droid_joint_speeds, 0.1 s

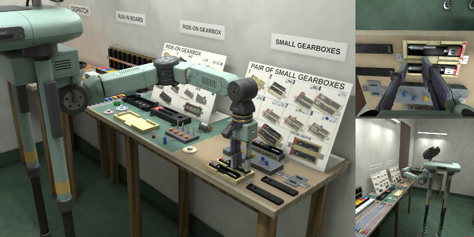R joints 13 98 90 83 82 87 84, 566 -490 44, 0 -6 -100, -1 100 -6, 33. Torso joints 609. Base. Camera -272 -1169 628, 60 71 -37, 76 -64 -1

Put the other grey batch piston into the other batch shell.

[0.00, -0.02, 0.02, 0.02, 0.02, -0.02, -0.01, 0.76, 0.000, 0.000, 0.000, 0.00]
